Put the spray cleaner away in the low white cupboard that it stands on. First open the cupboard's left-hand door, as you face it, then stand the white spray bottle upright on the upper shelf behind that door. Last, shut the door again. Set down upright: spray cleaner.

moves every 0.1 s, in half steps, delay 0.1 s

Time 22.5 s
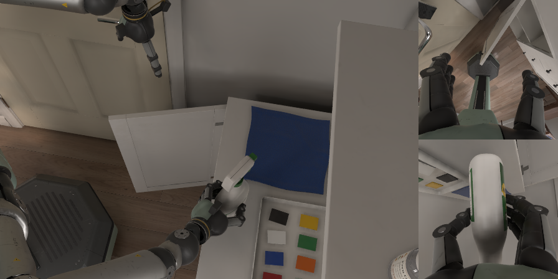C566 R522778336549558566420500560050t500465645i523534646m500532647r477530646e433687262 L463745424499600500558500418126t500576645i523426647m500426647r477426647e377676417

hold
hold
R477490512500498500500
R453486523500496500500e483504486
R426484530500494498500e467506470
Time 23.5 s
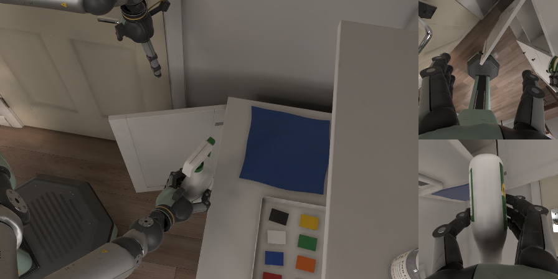C566 R498779346543557569415501552050t500465645i523534646m500532647r477530646e424688255 L463745424499600500558500418126t500576645i523426647m500426647r477426647e377676417

R463586524500484502500e563566491
R473592523502488500500e570582489
R482596522500492500500e566596487
R484598520500494500500e560608488
R484598518500498500500
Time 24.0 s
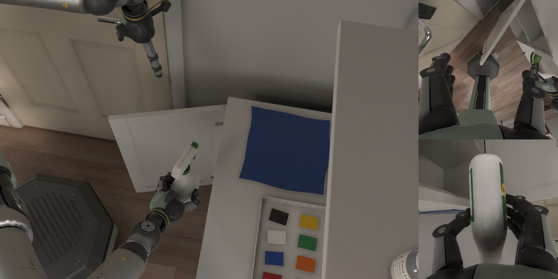C566 R491805353535557574409500542050t500465645i523534646m500532647r477530646e440707251 L463745424499600500558501418126t500576645i523426647m500426647r477426647e377676417

R484598516500504500500
R486598517500508500500
R486596519500508500500
R486600517500512500500
R490600517500516500500
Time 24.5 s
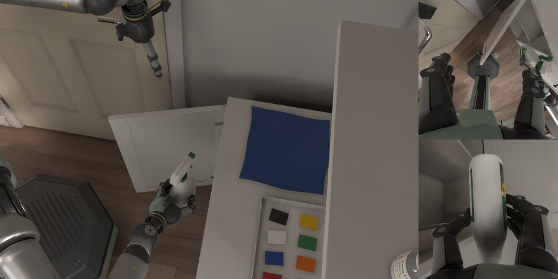C566 R488836358540557572412500548050t500465645i523534646m500532647r477530646e446749246 L463745424499600500558500418126t500576645i523426647m500426647r477426647e377676417

R496600516500518500500
R502598516500520500500e460640518
R512594515500524500500
R525586515500528498500
R545572515500532498500
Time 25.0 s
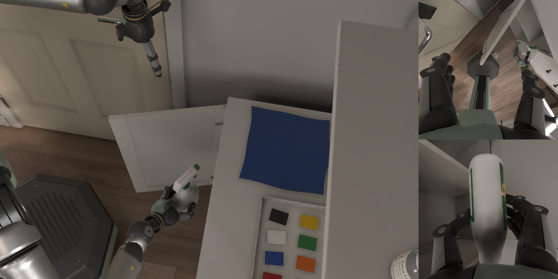C566 R491861362552557564423500563050t500465645i523534646m500532647r477530646e438779249 L463745424499600500558500418126t500576645i523426647m500426647r477426647e377676417

R561556513498532500500
R581534511500534500500
R594518508500536500500
R604502507500534498500
R602494507500530498500
